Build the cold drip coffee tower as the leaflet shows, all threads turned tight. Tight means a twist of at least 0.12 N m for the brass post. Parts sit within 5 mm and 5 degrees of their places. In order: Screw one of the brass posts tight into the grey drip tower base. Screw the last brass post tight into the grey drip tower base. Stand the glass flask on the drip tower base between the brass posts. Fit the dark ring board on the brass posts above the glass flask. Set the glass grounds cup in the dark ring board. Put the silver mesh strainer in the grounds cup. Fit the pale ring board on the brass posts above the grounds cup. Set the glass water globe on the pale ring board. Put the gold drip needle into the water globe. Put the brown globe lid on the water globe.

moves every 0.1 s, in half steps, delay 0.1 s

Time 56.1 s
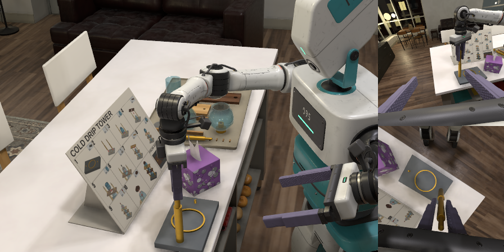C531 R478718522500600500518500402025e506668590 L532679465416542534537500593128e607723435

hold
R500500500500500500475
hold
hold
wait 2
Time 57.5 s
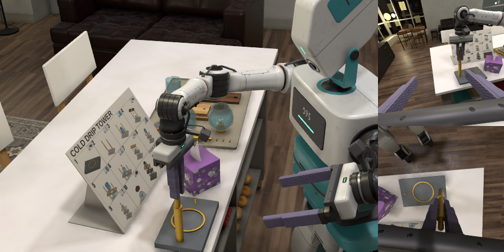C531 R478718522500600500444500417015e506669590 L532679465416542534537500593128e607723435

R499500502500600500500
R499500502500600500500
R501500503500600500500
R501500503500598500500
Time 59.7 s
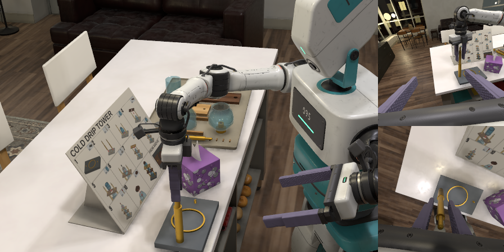C531 R477718522500600500508500600039e506669590 L532679465416542534537500593128e607723435

R505498498
R522494498
R543488500
R554482520499502502500e489482543
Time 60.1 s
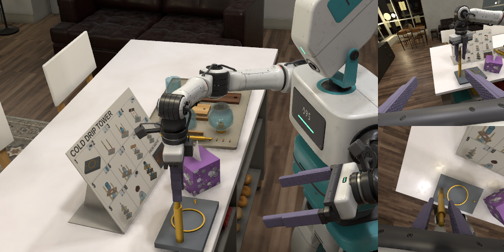C531 R480718522500600500508500600039e506669590 L532679465416542534537500593128e607723435

R555482544497504501496e485468572
R541486573498506499500e485474593
R526488595498508499500
R518488603496510500500e496482615
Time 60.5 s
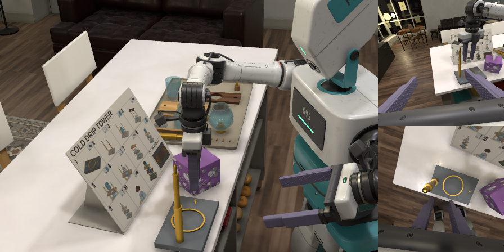C531 R490714531498600499510502599035e503664605 L532679465416542534537500593128e607724435

R517488605495510502500e506482617
R519488605497510503500e513494611
R518490603497510501500e519500605
R516490602497510503500e527506607
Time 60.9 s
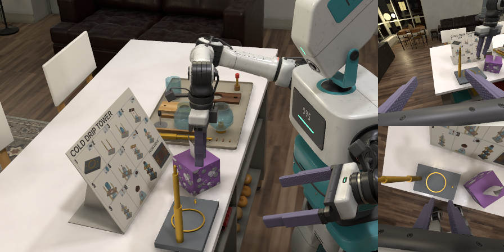C531 R494712554495600495518506598035e503661630 L532679465416542534537500593128e607724435

R518490603496510505500
R516492604495508507500
R509492603495508511500
R500498604497508514500
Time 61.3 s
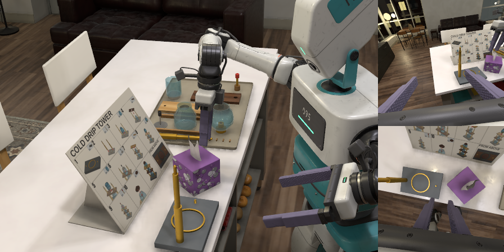C531 R498710576490599491524511596035e511664654 L532679465416542534537500593128e607724435

R491502605496508516500
R481510603496506520500
R471518601499504523500
R462524597503504523500
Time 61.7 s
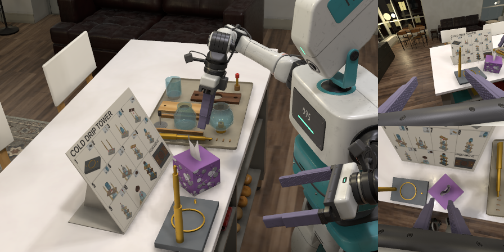C531 R496710599476596487527519594035e528670677 L532679465416542534537500593128e607724435

R457530595505502524500
R456536592509500525500
R456540590512500524500
R457542588512498524500
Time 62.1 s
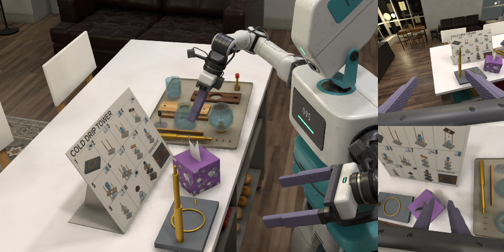C531 R487717620459591491525521595035e549678690 L532679465416542534537500593128e607724435

R462546588514498523500
R465550590517498522500
R468552588518498520500
R470554587518498518500e560502505 Le502500501
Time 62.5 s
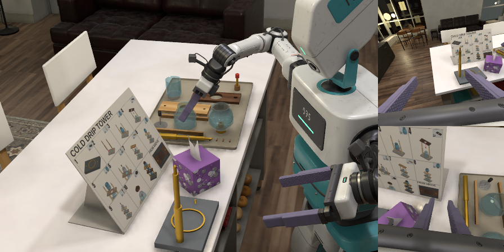C531 R478727640444583499520515597035e567681695 L532679465416542534537500593128e607723435

R473554586518500518500
R475554576517500516500
R479554563514500512500
R481546540510500508500
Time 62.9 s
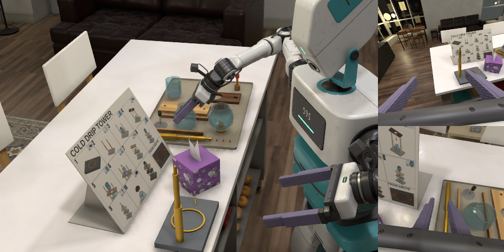C531 R472739659433574509518503598035e578680695 L532679465416542534537500593128e607723435

R486538518
R491522505
R497508501500500500500
R500500500
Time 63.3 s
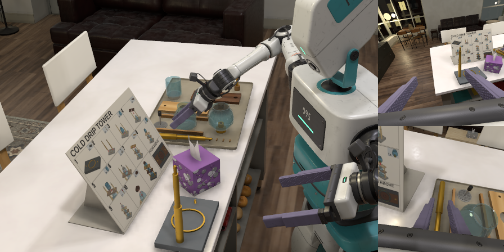C531 R469747664431571512517500598035e577680695 L532679465416542534537500593128e607723435

hold
R498502499500500500495
R488520502
R481540505
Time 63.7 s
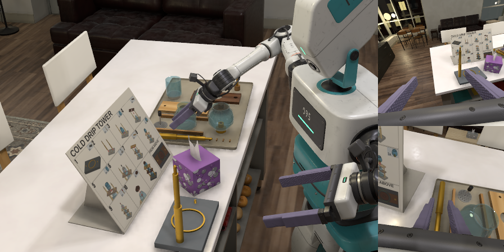C531 R469748664430571512517500598035e577680695 L532679465416542534537500593128e607723435

R476550505
R476548505
R479540504
R484532502
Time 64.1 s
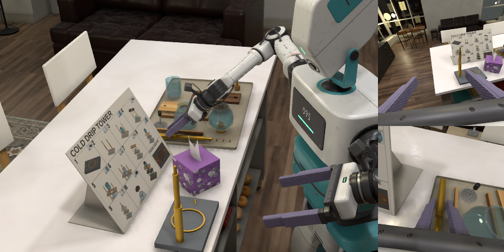C531 R464758665431571512517500598030e569681695 L532679465416542534537500593128e607723435

R493518501
R497506501
hold
R500500500500500500470
hold
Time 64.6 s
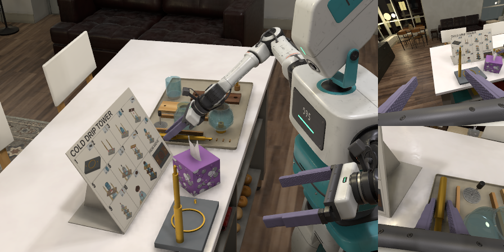C531 R462762666430571512517500598030e566682694 L532679465416542534537500593128e607723435

hold
hold
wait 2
R500496500
R500484500
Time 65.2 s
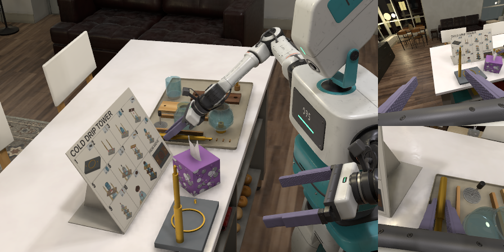C531 R462762666430571512517500599022e565682694 L532679465416542534537500593128e607723435

R500468500
R500454500
R501450498
R500456500
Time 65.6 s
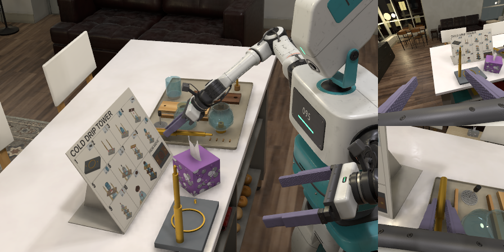C531 R462756666431571512517500598022e568681695 L532679465416542534537500593128e607723435

R500468500
R500482500
hold
hold
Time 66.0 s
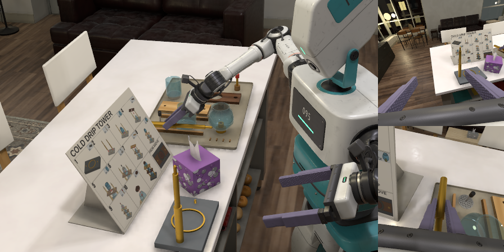C531 R462749666431571512517500598022e571680695 L532679465416542534537500593128e607723435

hold
R509482484494502500500e509504504
R517460468486504498500e519506501
R525440456477506497500
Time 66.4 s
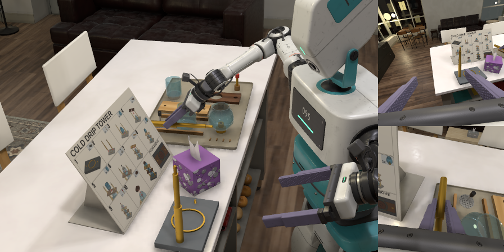C531 R463747663431572511518503598022e571681695 L532679465416542534537500593128e607723435

R528430447474506496500
R532422438470506494500
R536418433467508495500
R539418432466508493500
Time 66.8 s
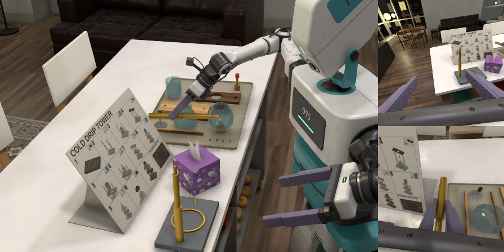C531 R470731651434575498524523594022e576681695 L532679465416542534537500593128e607723435

R541420432467508491500
R543422431465508490500
R543426431466508488500e481510499
R545430432467508486500
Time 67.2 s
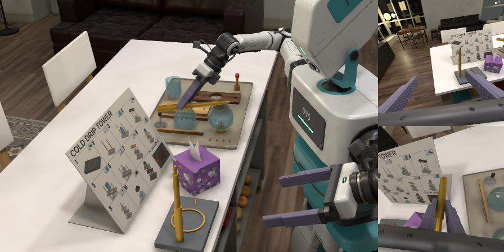C531 R480714637439578483532544584022e576682695 L532679465416542534537500593128e607723435

R546436435466508482500
R548444436467508480500
R547448437469508481500
R547454439470508479500
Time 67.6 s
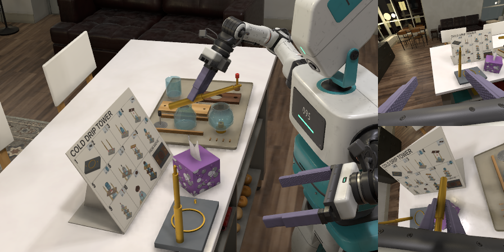C531 R490701623448579468544557569022e569682695 L532679465416542534537500593128e607723435

R547460444471508475500
R544466445472508473500
R542472446473508471500
R540482450475508470500
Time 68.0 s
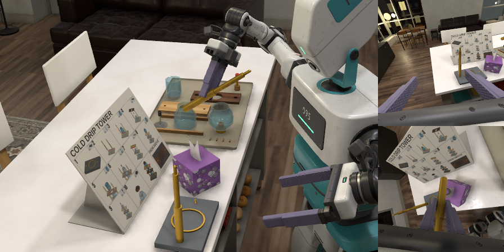C531 R500693610461580454559560554022e563680694 L532679465416542534537500593128e607723435

R538490451477506471500
R531498450480506470500
R526506452481506468500
R519516454483504467500
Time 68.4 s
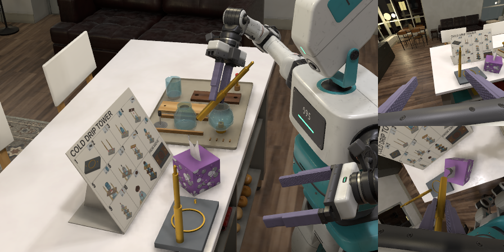C531 R508691599477579443575552541022e558678693 L532679465416542534537500593128e607723435

R511526453486502466500
R499538450488502465500
R487550447490502466500
R475560444492500466500
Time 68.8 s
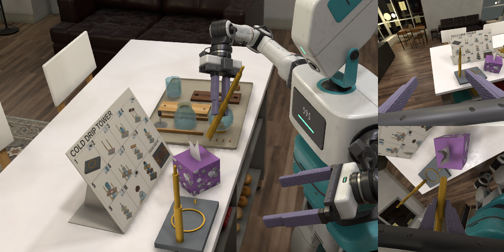C531 R510697590494577436586537535022e551677690 L532679465416542534537500593128e607723435

R463566442496500468500
R453568440499500471500e421504455
R446566441499498476500e422504448
R443562444499498482500
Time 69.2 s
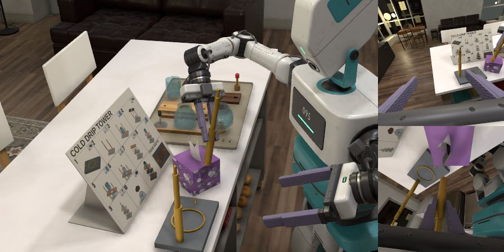C531 R501713575516573433593512535022e534678682 L532679465416542534537500593128e607723435

R444560447502498486500
R455556458502498490500
R469552470500498494500
R483548484499500497500
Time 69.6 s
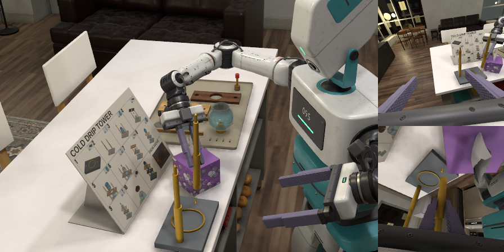C531 R490727564525571434593502537022e520682670 L532679465416542534537500593128e607723435

R492540494
R496522498500500500500
hold
hold
